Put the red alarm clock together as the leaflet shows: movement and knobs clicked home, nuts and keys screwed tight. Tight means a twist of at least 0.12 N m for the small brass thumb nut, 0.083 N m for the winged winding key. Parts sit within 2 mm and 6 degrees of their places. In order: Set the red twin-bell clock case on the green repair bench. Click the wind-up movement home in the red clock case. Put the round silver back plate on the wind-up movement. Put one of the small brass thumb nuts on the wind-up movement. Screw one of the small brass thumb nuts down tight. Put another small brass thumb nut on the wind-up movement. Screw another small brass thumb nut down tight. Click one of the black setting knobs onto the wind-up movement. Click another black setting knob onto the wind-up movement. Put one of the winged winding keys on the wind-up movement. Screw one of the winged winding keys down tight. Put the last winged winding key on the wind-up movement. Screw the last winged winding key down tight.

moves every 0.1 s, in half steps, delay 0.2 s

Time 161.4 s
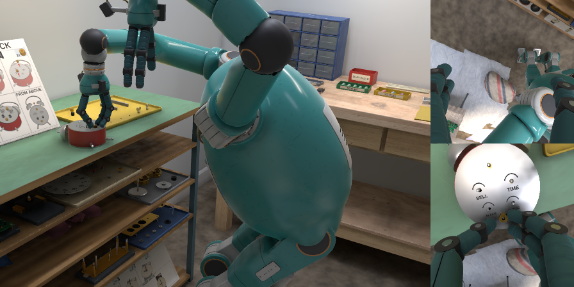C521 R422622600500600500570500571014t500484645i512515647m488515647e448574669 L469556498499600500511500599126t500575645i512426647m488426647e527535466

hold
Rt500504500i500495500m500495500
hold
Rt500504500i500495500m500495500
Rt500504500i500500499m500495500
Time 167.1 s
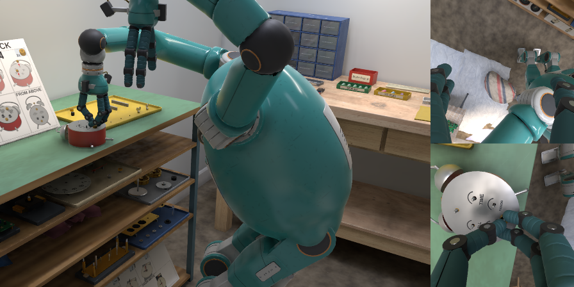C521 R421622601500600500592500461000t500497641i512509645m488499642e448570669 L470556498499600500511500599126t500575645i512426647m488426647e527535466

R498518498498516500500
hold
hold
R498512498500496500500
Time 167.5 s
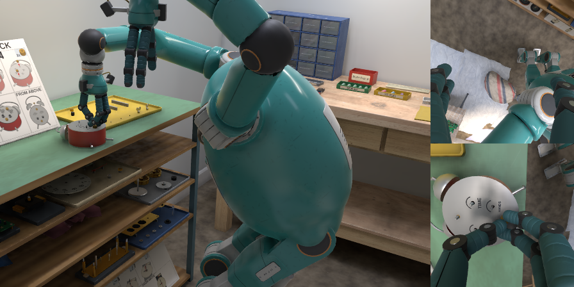C521 R421622601500600500586500450000t500497641i512509645m488499642e448570670 L470556498499600500511500599126t500575645i512426647m488426647e527535466

R498508498500492500500
R499504496
R500500498t500523484i500475487
R500500498500500500500
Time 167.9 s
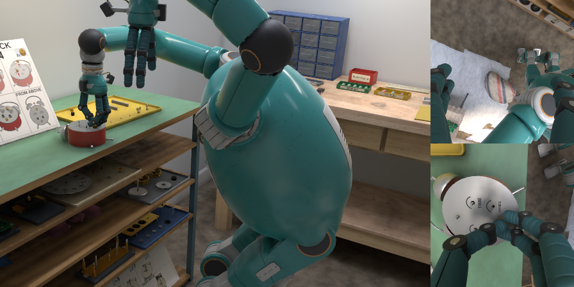C521 R421622601500600500588500453000t500497641i512509645m488499642e448570669 L470556498499600500511500599126t500575645i512426647m488426647e527535466

Rt500521486i500477488m500486492
Rt500517490i500481491m500490494
R498500500t500511494i500486494m500494497
Rt500508496i500489495m500497498
Rt500504498i500493497m500501500
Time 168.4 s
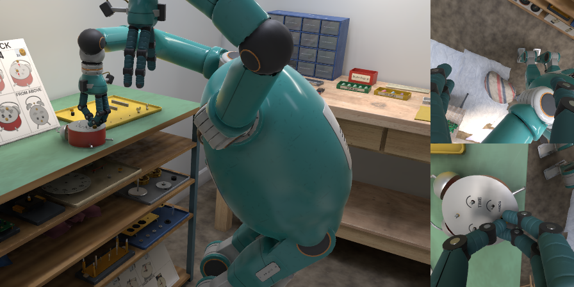C521 R421621600500600500588500453000t500497641i512508645m488499642e448570669 L470556498499600500511500599126t500575645i512426647m488426647e527535466

R500500500t500495501i500501499m500508502
Rt500488504i500507501m500513504
Rt500488504i500508501m500512503
Rt500490503m500509502
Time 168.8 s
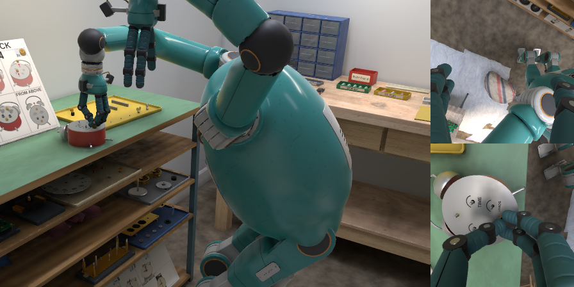C521 R421621600500600500588500453000t500495642i512508645m488504644e448569669 L470556498499600500511500599126t500575645i512426647m488426647e527535466

Rt500496501i500503501
hold
hold
R500498500
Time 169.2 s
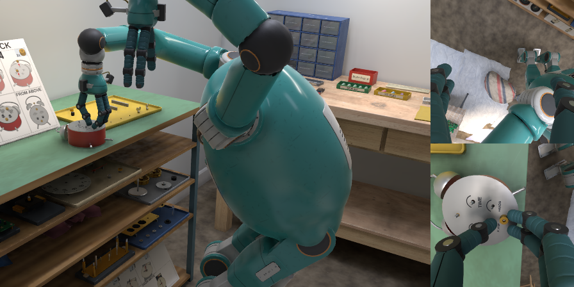C521 R421621600500600500588500453014t500484646i512515647m488515647e448569669 L469556498499600500511500599126t500575645i512426647m488426647e527535466

hold
R500496500
R500494500
R500490500
R500492500
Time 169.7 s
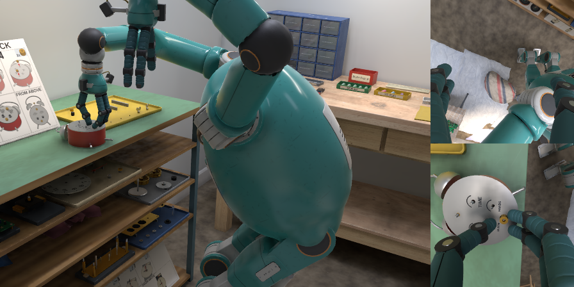C521 R421621600500600500588500453014t500484646i512515647m488515647e448569669 L469556498499600500511500599126t500575645i512426647m488426647e527535466

R500494500
R500498500
hold
hold
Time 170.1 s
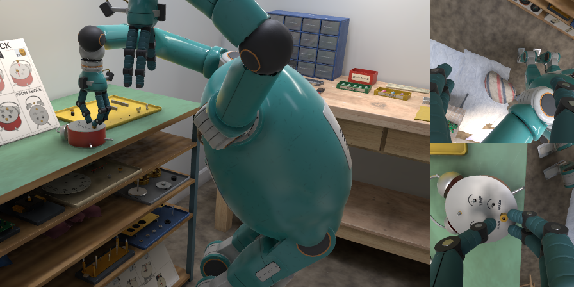C521 R421619600500600500588500453014t500484646i512515647m488515647e448568669 L469556498499600500511500599126t500575645i512426647m488426647e527535466

R503500496500466500500
R503500492500430500500
R503500490500416498500e497504494
R505500491500418498500
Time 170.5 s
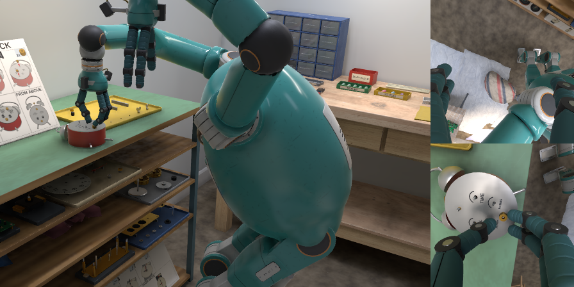C521 R421619600500600500597500476014t500484646i512515647m488515647e448570669 L469556498499600500511500599126t500575645i512426647m488426647e527535466

R505500491500420500500
R505502491500426500500
R503498494500452500500
R500500498
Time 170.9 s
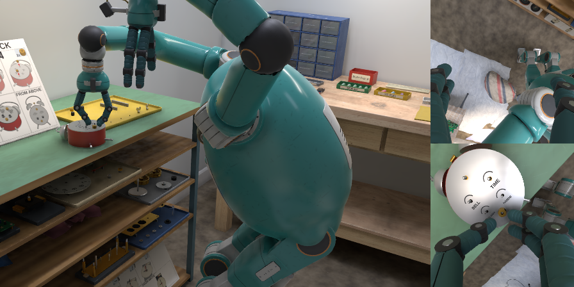C521 R422619597500600500592500539014t500484646i512515647m488515647e447571667 L469556498499600500511500599126t500575645i512426647m488426647e527535466

hold
hold
R497502506500498500500
R494504511500496500500
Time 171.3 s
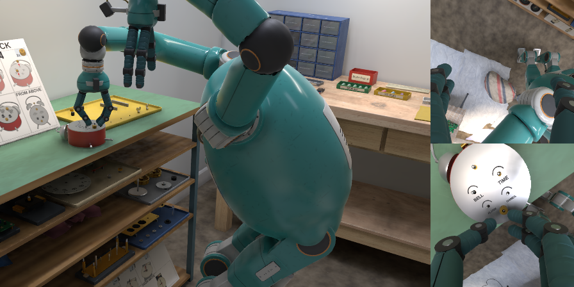C521 R422619597500600500591500542014t500484646i512515647m488515647e447571667 L469556498499600500511500599126t500575645i512426647m488426647e527535466

R497508510500496500500
R499512504
R500512502
R500510500
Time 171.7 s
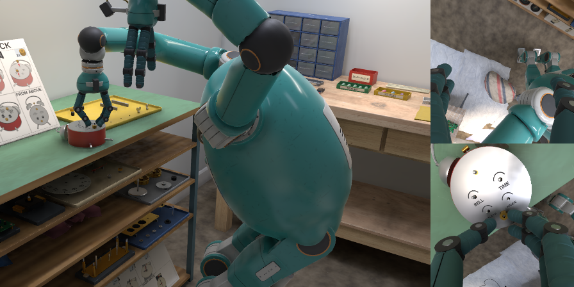C521 R421621599500600500590500544014t500484646i512515647m488515647e447573668 L469556498499600500511500599126t500575645i512426647m488426647e527535466

hold
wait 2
Rt500505500i500495500m500495500
hold
Rt500505500i500494500
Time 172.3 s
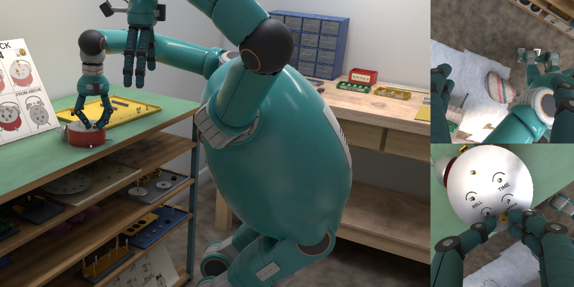C521 R421622599500600500590500544014t500484646i512515647m488515647e447573668 L469556498499600500511500599126t500575645i512426647m488426647e527535466

Rt500505500i500500499m500495500
R498502500t500505500m500495500
Rt500501500m500495500
Rt500506497i500494498m500496498
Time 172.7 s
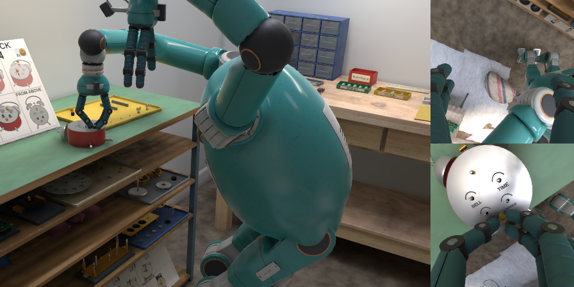C521 R421622599500600500590500544004t500490646i512514647m488508647e447573668 L469556498499600500511500599126t500575645i512426647m488426647e527535466

Rt500518490i500482493m500487493
Rt500529481i500473487m500479487
Rt500531479i500471485m500479487
Rt500524484i500476488m500483490
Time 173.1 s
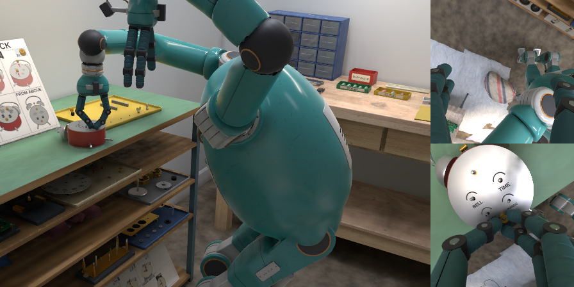C521 R421622599500600500590500544000t500494644i512513646m488502644e447573668 L469556498499600500511500599126t500575645i512426647m488426647e527535466

Rt500525483i500476488
Rt500525482i500475487m500484490
Rt500526482m500483490
Rt500526481i500474486
R500506500
R500510500
R500514500
R500520500
R498522500500508500500e500504502
R498522500500522500500e501500504
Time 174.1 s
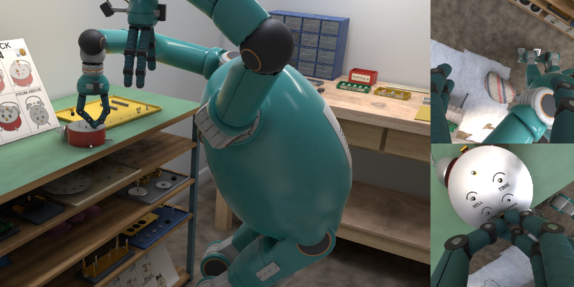C521 R421621599500600500590500544000t500497642i512510645m488499643e447573668 L470556498499600500511500599126t500575645i512426647m488426647e527535466

R498522500500532498500
R498522502500536498500
R498522502500528498500
R500522502500514498500
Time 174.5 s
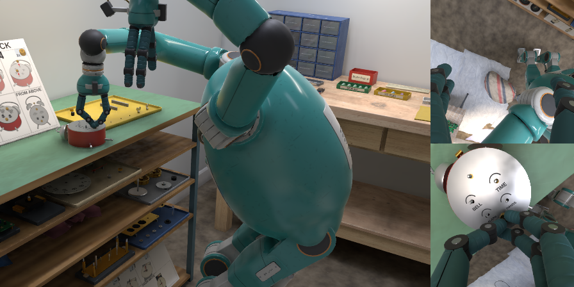C521 R421622599499600500596501528000t500497642i512511645m488499643e447572668 L470556498499600500511500599126t500575645i512426647m488426647e527535466

hold
hold
R498522502500516498500
R498522502500532498500
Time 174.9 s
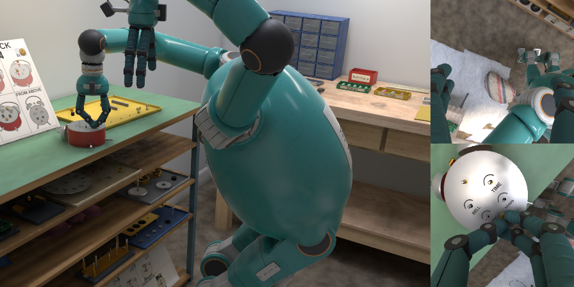C521 R421622599499600500598500520000t500497642i512511645m488499643e447572668 L470556498499600500511500599126t500575645i512426647m488426647e527535466

R498522502500536500500
R498522502500534500500
R498522502500522498500
R500522502500510498500
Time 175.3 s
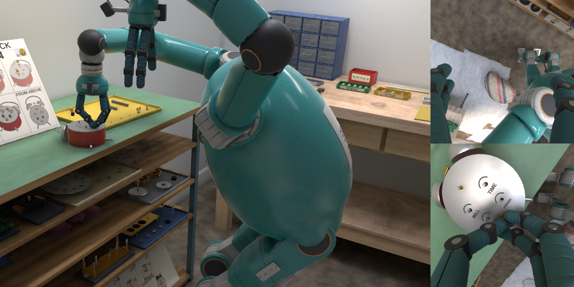C521 R421622599499600500600501500000t500497642i512511645m488499643e447572668 L470556498499600500511500599126t500575645i512426647m488426647e527535466

hold
hold
R500522502498516498500
R498522502498530498500
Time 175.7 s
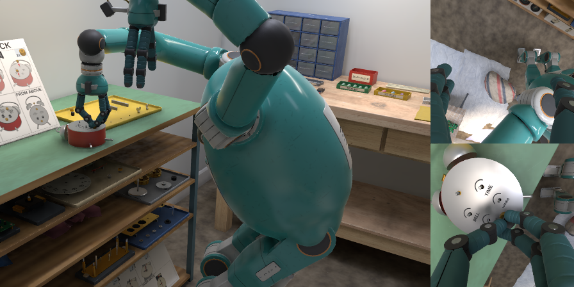C521 R421622599499600500600501493000t500497642i512511645m488499643e447572668 L470556498499600500511500599126t500575645i512426647m488426647e527535466

R498522502500536500500
R498522502500536500500e500502502
R500522502500524498500e499502504
hold
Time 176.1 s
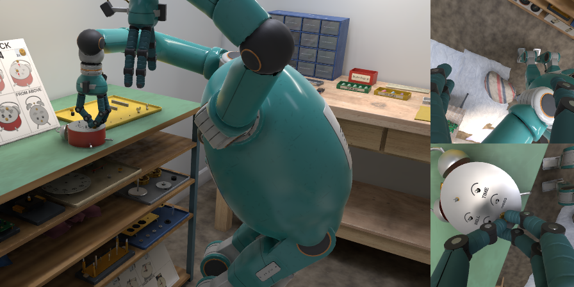C521 R420622599499600500597501474000t500497642i512511645m488499643e448571668 L470556498499600500511500599126t500575645i512426647m488426647e527535466

hold
R500520500500502500500
R500520500500504500500
R500522502500516500500
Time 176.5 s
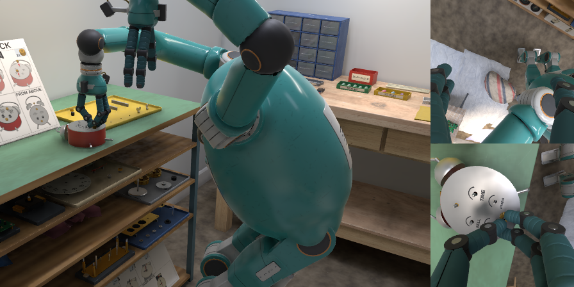C521 R420622599500600500595500468000t500497642i512511645m488499643e448571668 L470556498499600500511500599126t500575645i512426647m488426647e527535466

R498522502500530498500
R498522502500536498500
R500520502500536500500
R500522502500524500500
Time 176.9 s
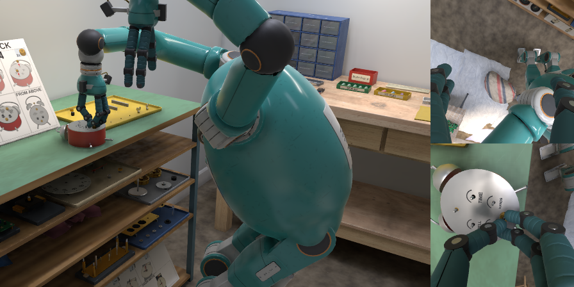C521 R420622599500600500587500450000t500497642i512511645m488499643e448570668 L470556498499600500511500599126t500575645i512426647m488426647e527535466

hold
hold
R500514502500496498500
R500508502500492498500
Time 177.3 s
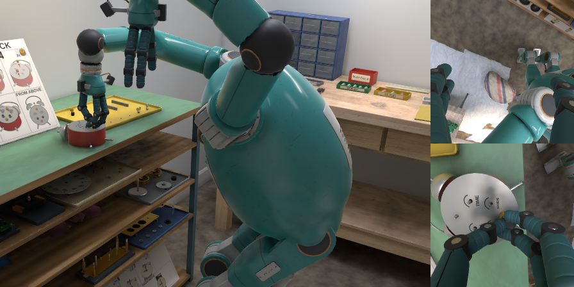C521 R420622599499600500583501444000t500497642i512510645m488499642e448570668 L470556498499600500511500599126t500575645i512426647m488426647e527535466

R502504502
R502500502
hold
R500500502
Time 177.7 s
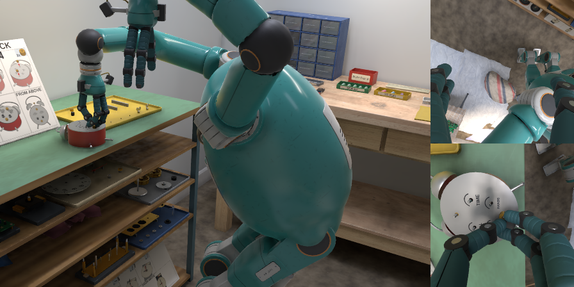C521 R420621599500600500585500447000t500497642i512510645m488499642e448570668 L469556498499600500511500599126t500575645i512426647m488426647e527535466

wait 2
Rt500524483i500476488m500486491
R500498500t500512492i500486494m500496497
Rt500495501i500499500m500510503
Rt500488503i500505502m500515504
Rt500487503i500507502
Rt500490502i500508502
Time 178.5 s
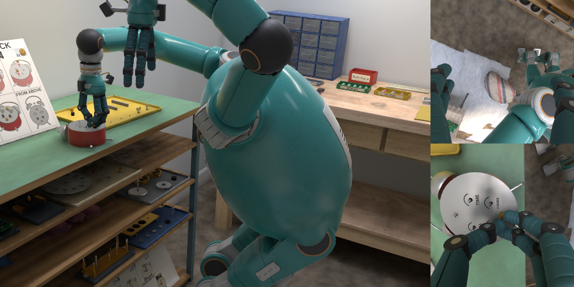C521 R420621600500600500585500447000t500493643i512510645m488506644e448570668 L470556498499600500511500599126t500575645i512426647m488426647e527535466

Rt500496501i500504501m500504501
Ri500501500
Ri500499500
R500498500
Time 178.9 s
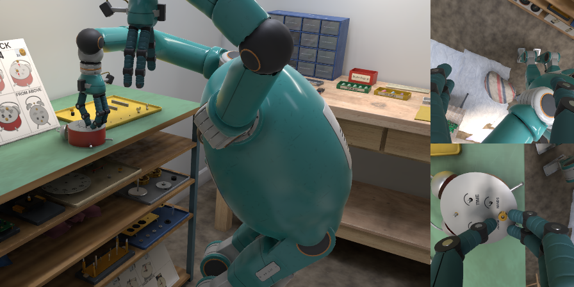C521 R420621600500600500585500447014t500484646i512516647m488514647e448570668 L469556498499600500511500599126t500575645i512426647m488426647e527535466

R500496500
R500494500
R500494500
R500492500
R500494500
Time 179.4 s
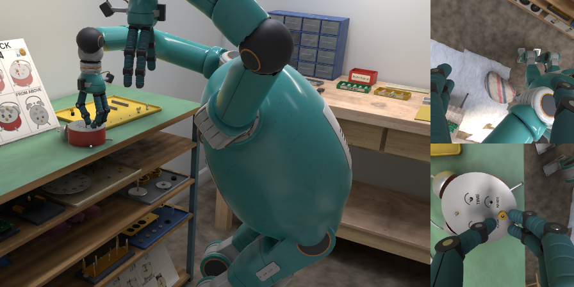C521 R420620600500600500585500447014t500484646i512515647m488514647e448570668 L469556498499600500511500599126t500575645i512426647m488426647e527535466

R500496500
hold
hold
hold
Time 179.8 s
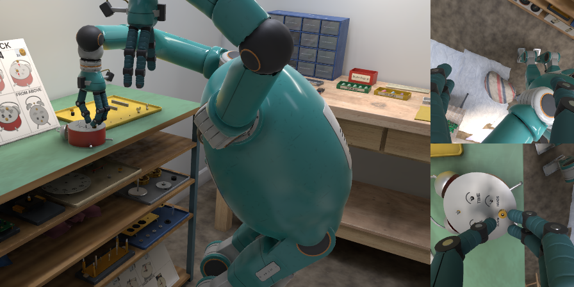C521 R420619600500600500585500447014t500484646i512515647m488514647e448569668 L469556498499600500511500599126t500575645i512426647m488426647e527535466

R502500498500464500500e500496498
R505500495500426500500
R507500495500412500500
R507500495500412500500
R505500495500414500500e498504498
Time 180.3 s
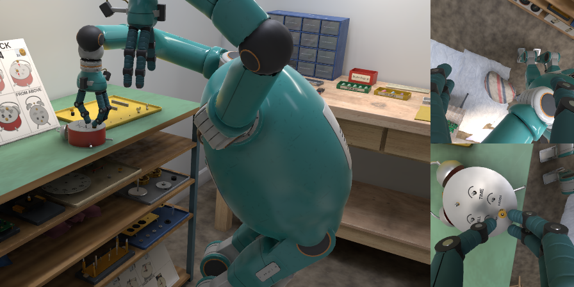C521 R421619599500600500599500487014t500484646i512515647m488514647e448570668 L469556498499600500511500599126t500575645i512426647m488426647e527535466

R505500495500420500500
R504500497500450500500
R502502498500482500500
hold
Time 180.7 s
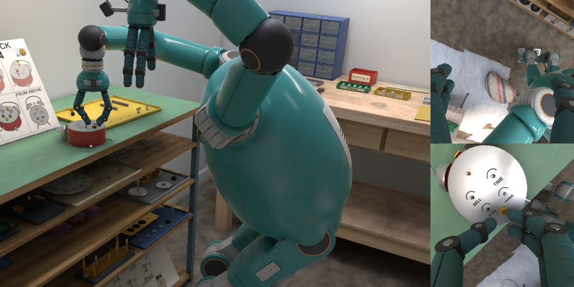C521 R422619598500600500592500540014t500484646i512515647m488514647e447571667 L470556498499600500511500599126t500575645i512426647m488426647e527535466

hold
R497500508502498500500
R494502513
R495508509
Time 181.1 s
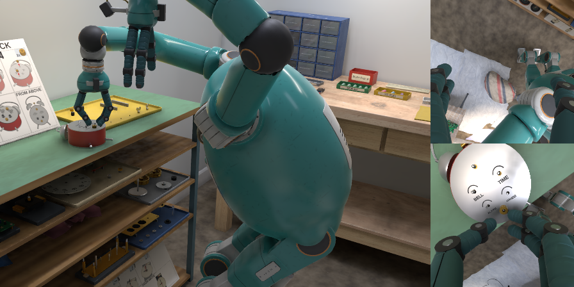C521 R422619598500600500591500541014t500484646i512515647m488514647e447571667 L469556498499600500511500599126t500575645i512426647m488426647e527535466

R497514504
R500514500
R500510500
hold
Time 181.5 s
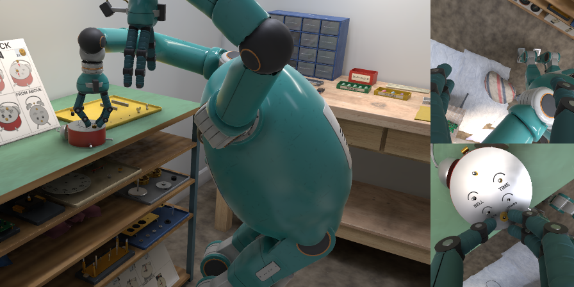C521 R421621599500600501591500542014t500484646i512515647m488514647e447573668 L469556498499600500511500599126t500575645i512426647m488426647e527535466

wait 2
Rt500505500i500494500m500495500
hold
Rt500505500i500497500m500495500
Rt500505500i500501499m500494500
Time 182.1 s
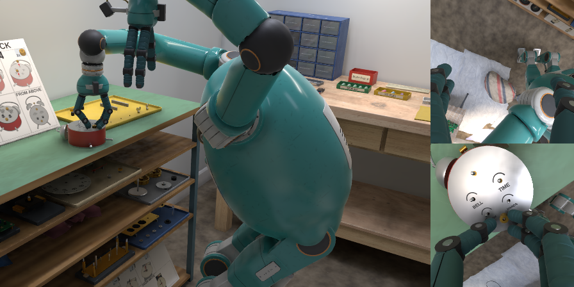C521 R421622599500600501591500542008t500487646i512513647m488512647e447573668 L469556498499600500511500599126t500575645i512426647m488426647e527535466

Rt500503500m500495500
Rt500501499i500497499m500499499
Rt500513493i500486495m500491495
Rt500523487i500479491m500484491
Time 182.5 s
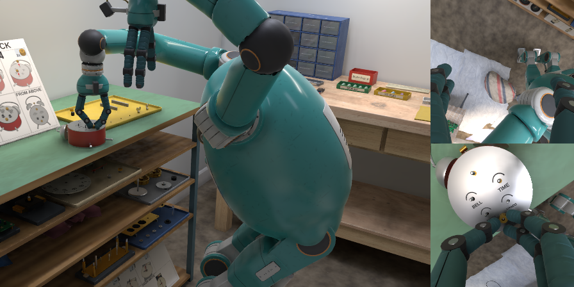C521 R421622599500600501591500542003t500490646i512514647m488507647e447573668 L469556498499600500511500599126t500575645i512426647m488426647e527535466

Rt500524486i500478490m500483491
Rt500515492i500484493m500489495
Rt500516491m500490495
Rt500516490i500483492
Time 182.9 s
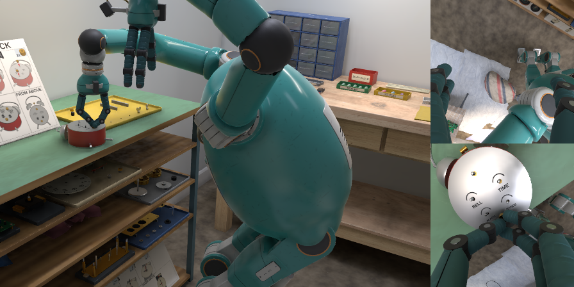C521 R421621599499600501591500542000t500496643i512509646m488501643e447573668 L470556498499600500511500599126t500575645i512426647m488426647e527535466

Rt500517490i500482492m500489494
R500506500t500518489i500482491m500488493
R500510500t500519488i500481491
R500514500m500487493
R500520500t500520487i500480490m500487493
R500522500500508500500t500521487i500479490
R500522500500522498500t500521486i500478489m500486492
R498522500500532498500t500522486
R498522500498534498500t500522485i500477488m500485491
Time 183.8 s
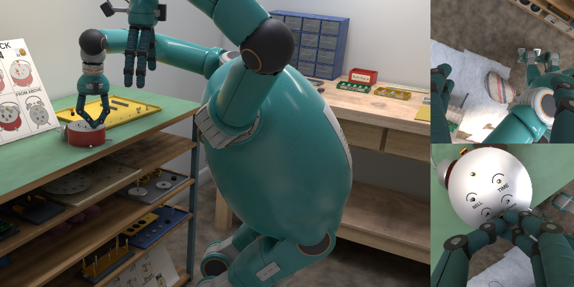C521 R421621599499600501594501535000t500496642i512509646m488500643e447573668 L470556498499600500511500599126t500575645i512426647m488426647e527535466

R500522500498528498500
Rt500523484i500476487
Rt500524484m500484490
R500522498500502498500
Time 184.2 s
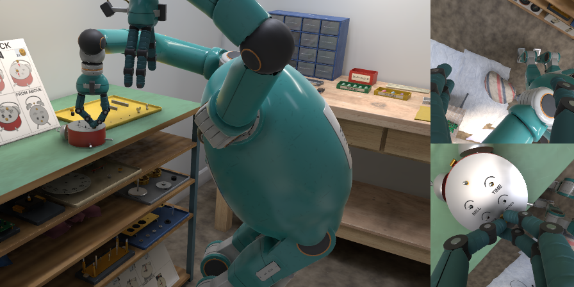C521 R421621600499600500598501518000t500497642i512509646m488500643e447573668 L470556498499600500511500599126t500575645i512426647m488426647e527535466

Rt500525483i500474487m500483490
hold
R502522500500508498500e501504506
R500522500500522500500e501500504
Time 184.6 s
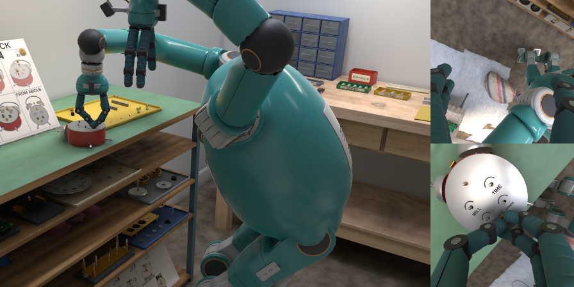C521 R421621600499600500599501517000t500497642i512509646m488499643e447573668 L470556498499600500511500599126t500575645i512426647m488426647e527535466

R500522500500532500500
R500522500498536498500
R500522498498530498500
R500522498
